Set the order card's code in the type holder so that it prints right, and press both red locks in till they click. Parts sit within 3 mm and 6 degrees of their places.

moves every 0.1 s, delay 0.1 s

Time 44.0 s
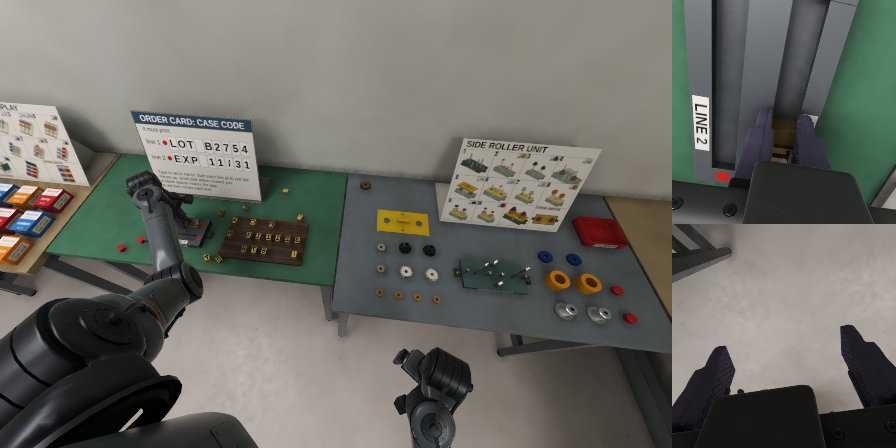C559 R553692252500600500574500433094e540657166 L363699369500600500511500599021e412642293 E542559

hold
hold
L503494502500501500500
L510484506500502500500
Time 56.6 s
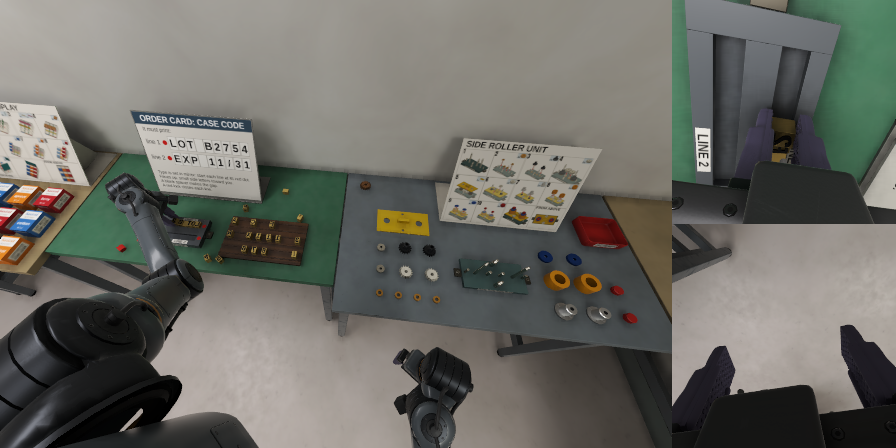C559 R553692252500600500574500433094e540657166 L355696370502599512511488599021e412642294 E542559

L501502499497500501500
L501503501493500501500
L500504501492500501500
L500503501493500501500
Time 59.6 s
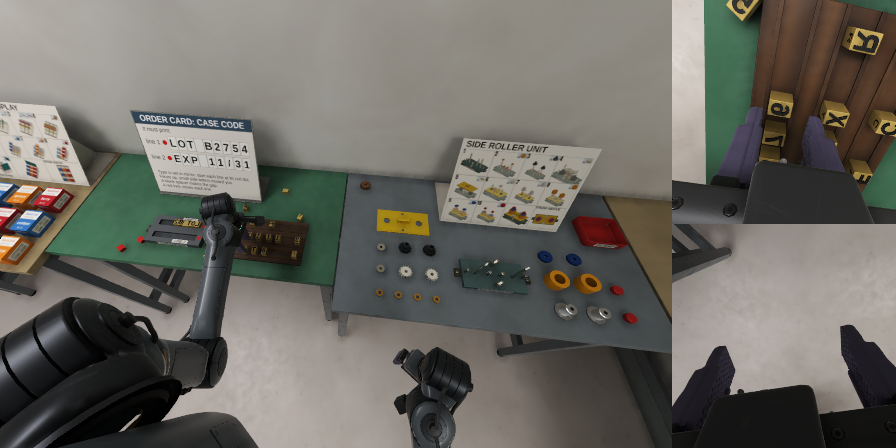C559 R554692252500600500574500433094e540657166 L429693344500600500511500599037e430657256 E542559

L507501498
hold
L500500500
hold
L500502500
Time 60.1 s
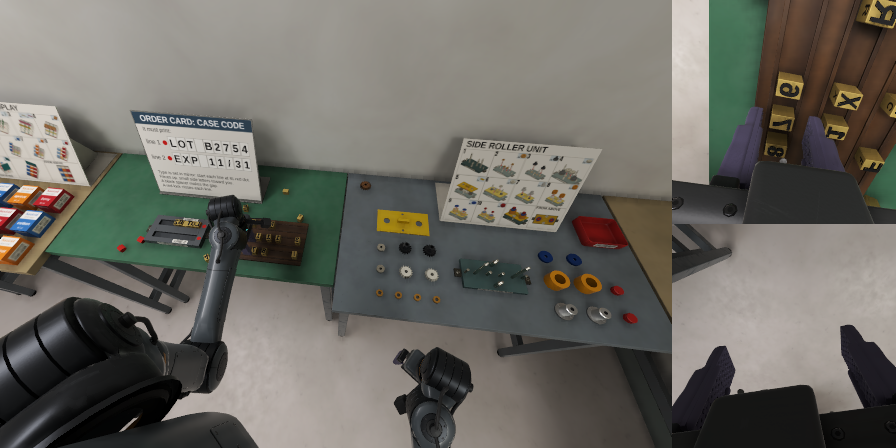C559 R553692252500600500574500433094e540657166 L431693343500600500511500599037e430657255 E542559

L500507500500499500500
L500512500
L500514500
L500511500
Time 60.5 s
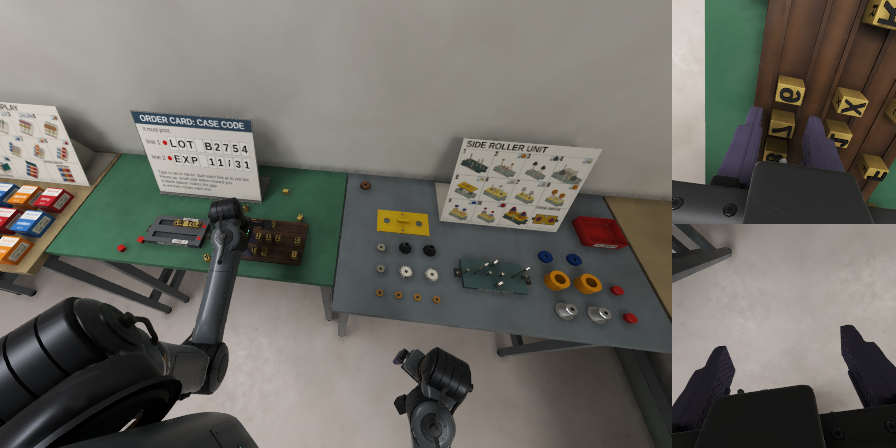C559 R553692252500600500574500433094e540657166 L431697343500600500510500600037e431657255 E542559

L500507500
L500504500500500500463
L500501500
hold
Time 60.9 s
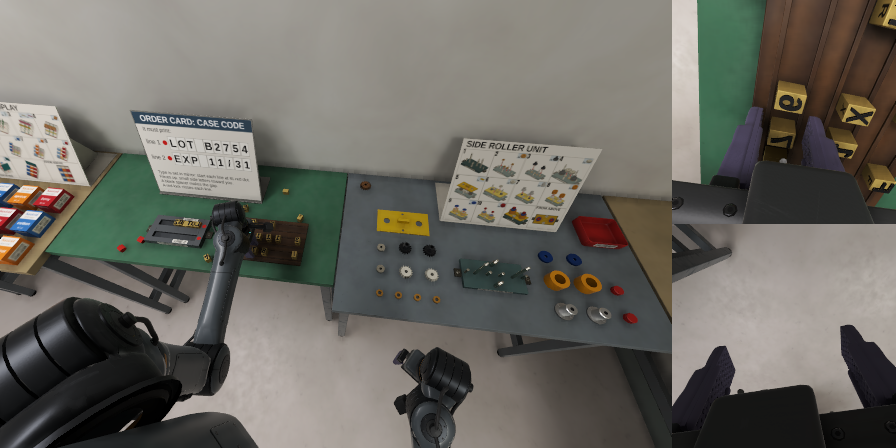C559 R553692252500600500574500433094e540657166 L431699343500600500510500600037e432657254 E542559

hold
hold
hold
hold
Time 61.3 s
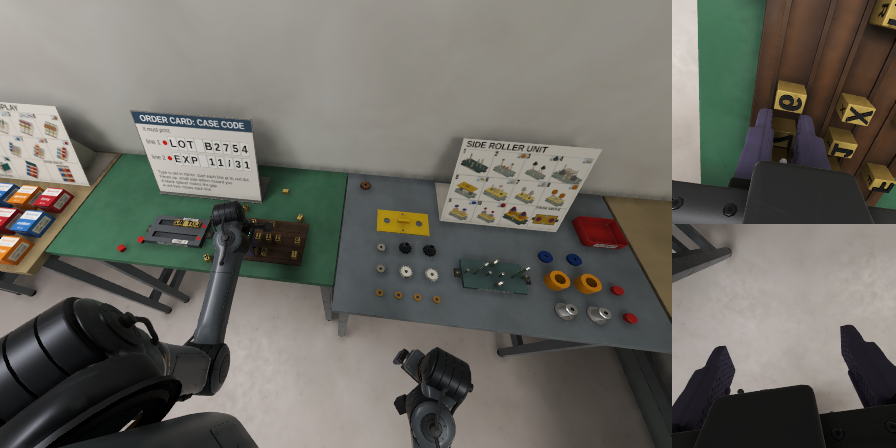C559 R553692252500600500574500433094e540657166 L431699343500600500510500600021e432657254 E542559

hold
L500495500
L500487500
L497479501
L491473503501500500500
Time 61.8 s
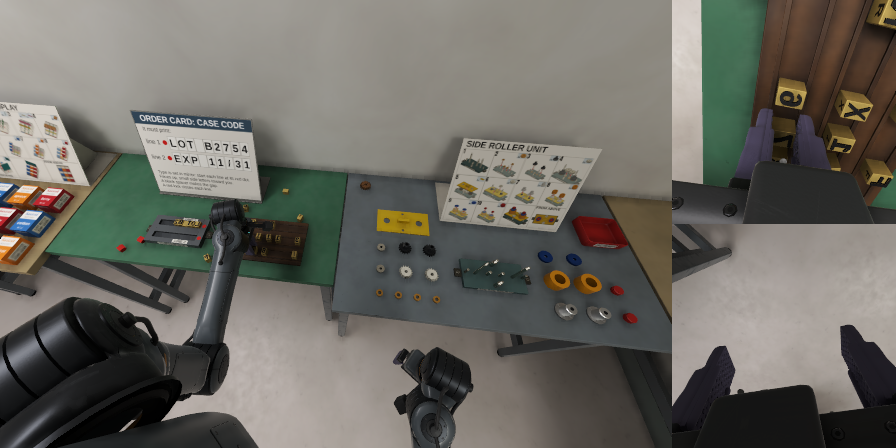C559 R554692252500600500574500433094e540657166 L431695343500600500510500600021e430657255 E542559

L479477508
L464488513501500499500
L451496517502500500500
L445499519503500500500
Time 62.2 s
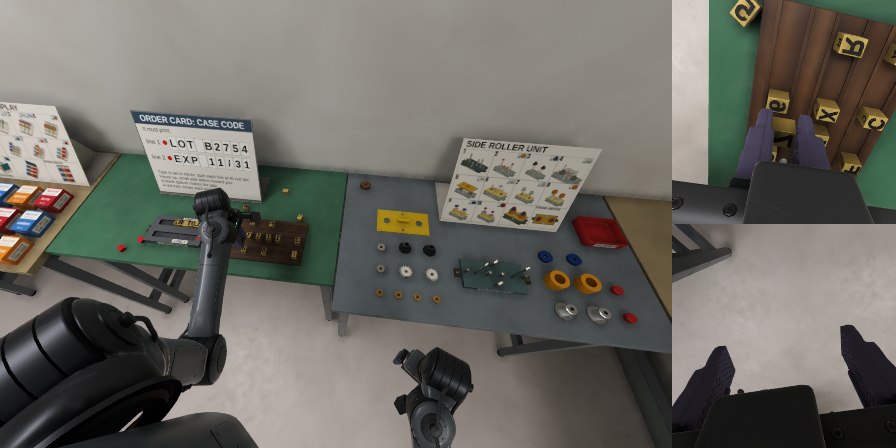C559 R553692252500600500574500433094e540657166 L419688347501600502510498600021e429657261 E542559

L442500520503501500500
L442500521503501500500
L442500521503500501500
L441500520503500501500
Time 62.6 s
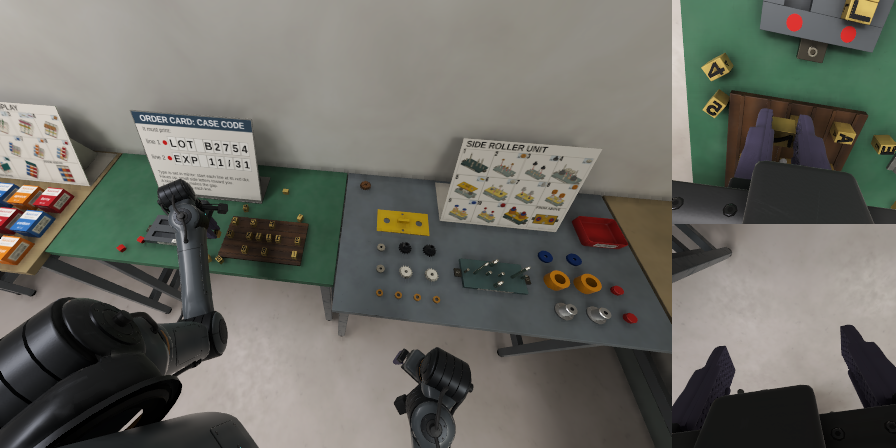C559 R554692252500600500574500433094e540657166 L394688356502600506511494599021e426654274 E542559

L441500520
L441500521503500500500
L443503521503501500500
L446510519503501501500
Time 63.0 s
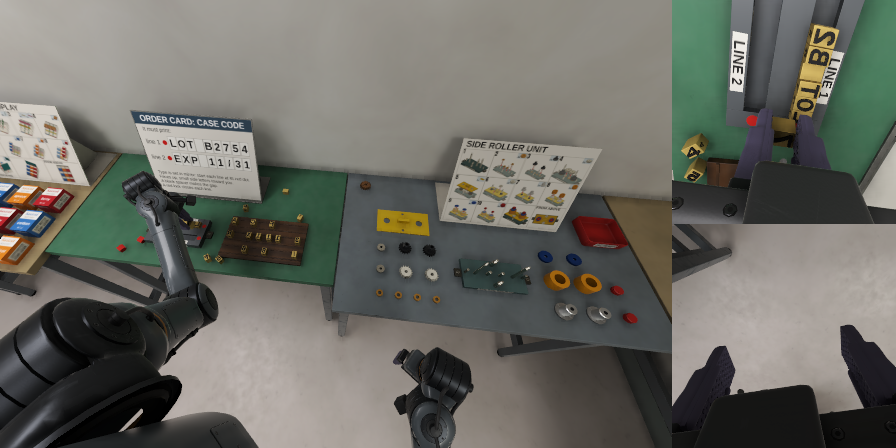C559 R553692252500600500574500433094e540657166 L368688365502600510511490599021e417646288 E542559

L455512515502500501500
L469506510
L483501506501500501500
L494500503
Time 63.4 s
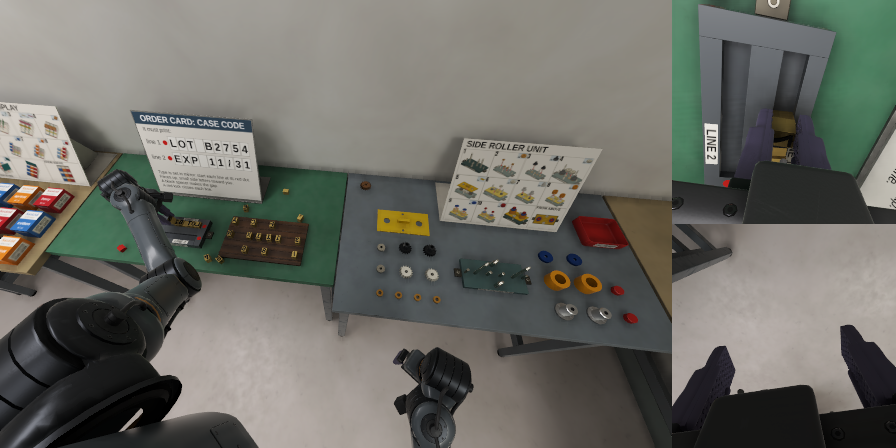C559 R553692252500600500574500433094e540657166 L351692370502599512511488599021e409640296 E542559

hold
hold
hold
L500505500
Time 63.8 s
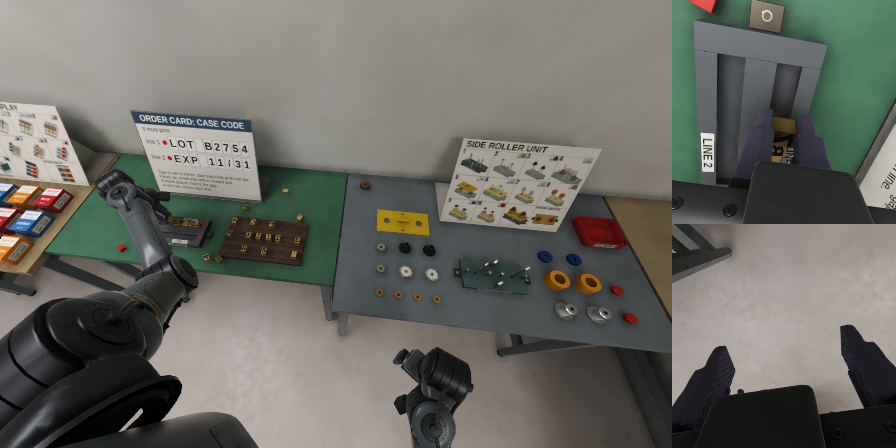C559 R553692252500600500574500433094e540657166 L351692371502599512511488599021e409640296 E542559

L501511500
L501511500
L501507500
L500504499
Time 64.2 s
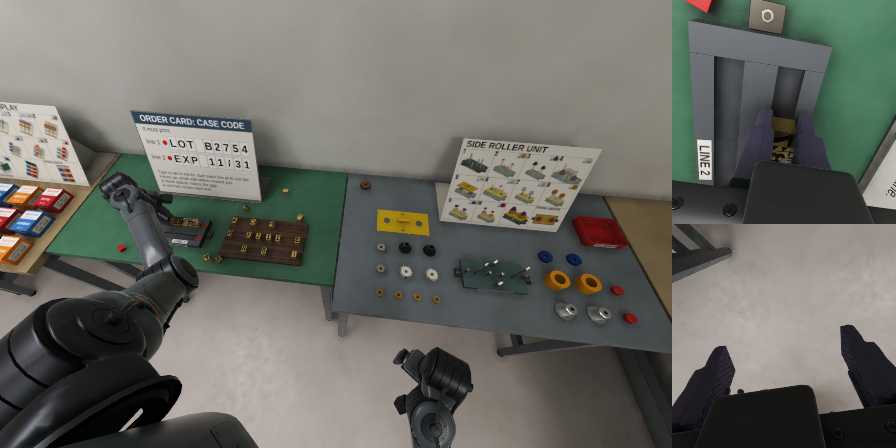C559 R554692252500600500574500433094e540657166 L351696371502599512511488599021e409640296 E542559

hold
L500502500496500500500
L501503501492500501500
L500504501492500501500
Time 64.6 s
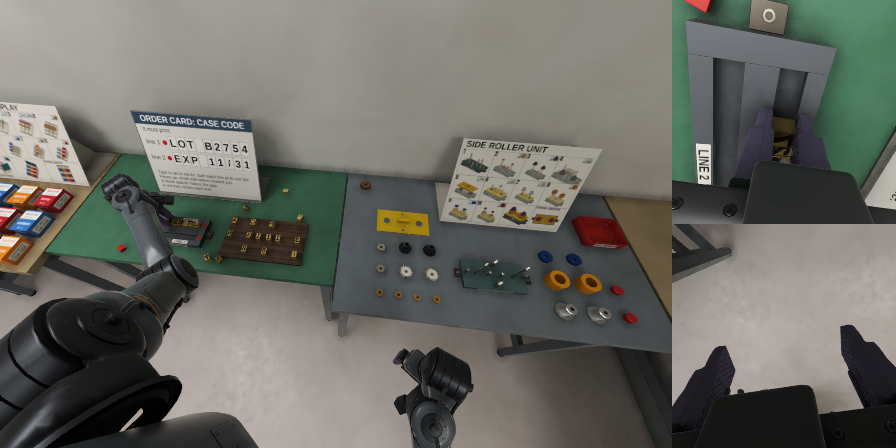C559 R554692252500600500574500433094e540657166 L351697371501600508511492599021e407638297 E542559

L501504501494500501500
L501503501
L500502500499500500500
L500501500
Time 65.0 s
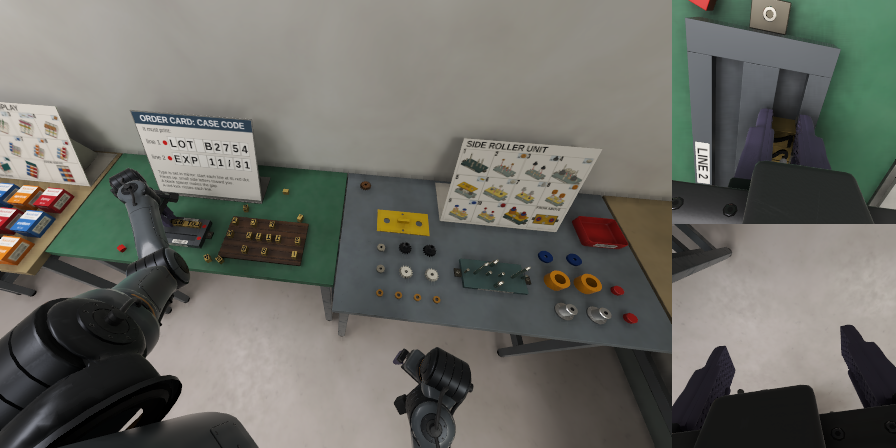C559 R554692252500600500574500433094e540657166 L351699371500600500511500599021e405636299 E542559

L500501500
hold
hold
L500501500500500500516
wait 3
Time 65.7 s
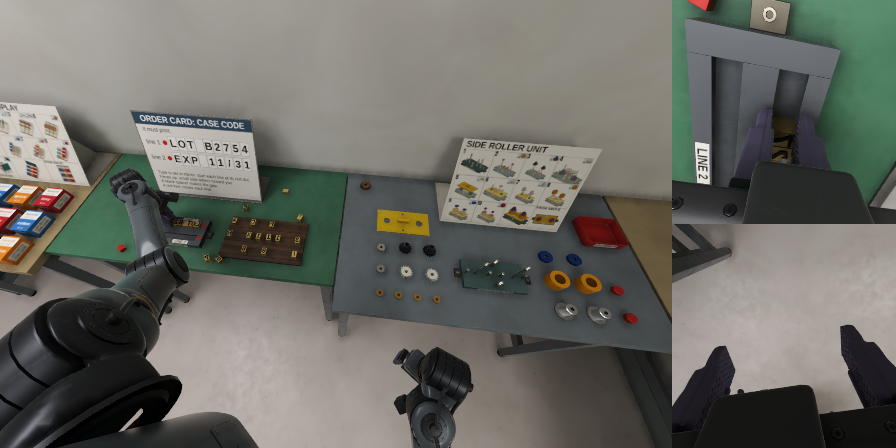C559 R553692252500600500574500433094e540657166 L351699371500600500511500599022e405636299 E542559

hold
hold
L501495500500500500494
L503485498500499500500
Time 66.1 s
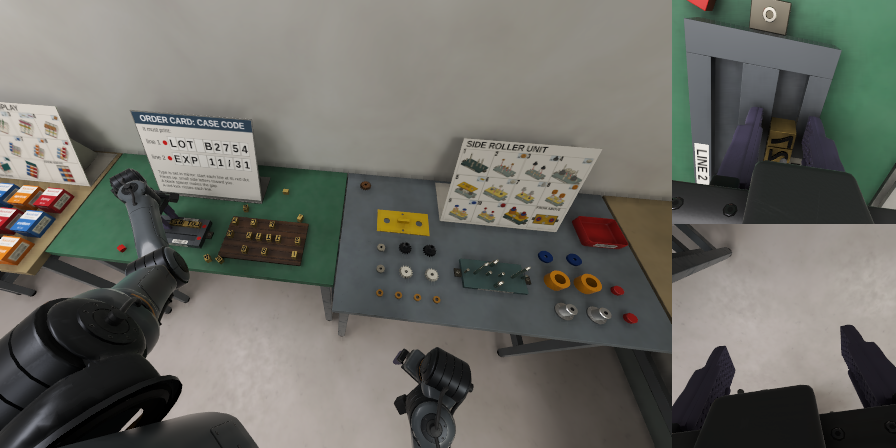C559 R553692252500600500574500433094e540657166 L351698371500600500511500599037e405636299 E542559

L509481493500495500500
L520485486500489500500
L532492477499482500500
L542497470499476500500
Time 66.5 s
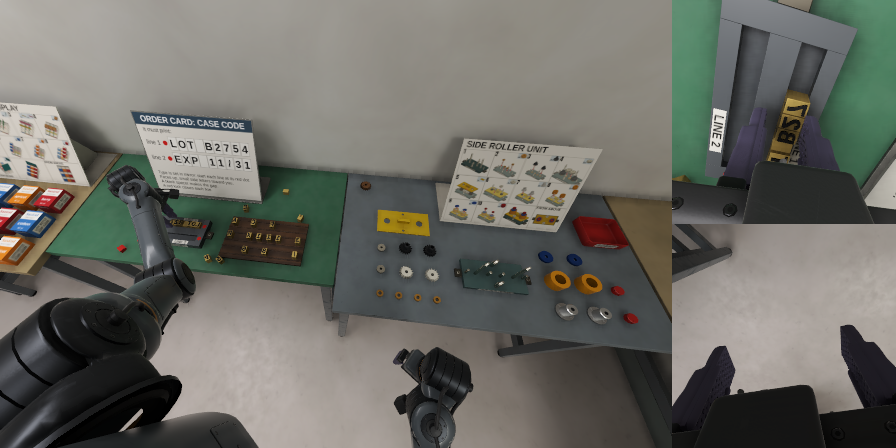C559 R553692252500600500574500433094e540657166 L360691365500600500495500600031e410643291 E542559

L548500467500473499500
L550501466500473499500
L549501466499473499500e513518455
L549502466499472499500e510513455
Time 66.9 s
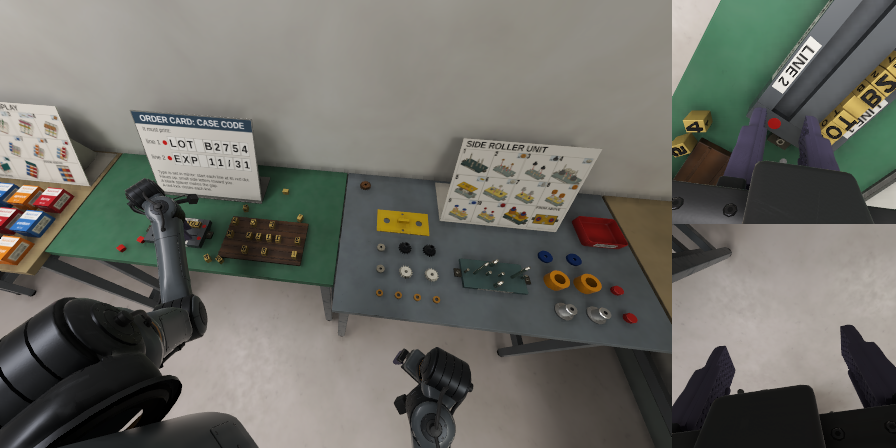C559 R553692252500600500574500433094e540657166 L383691349500600501452499588031e417653272 E542559

L548506467499473500500e506509456
L545511468499475500500e505506459
L537511474500479499500e503503468
L525506483500486499500e501501479
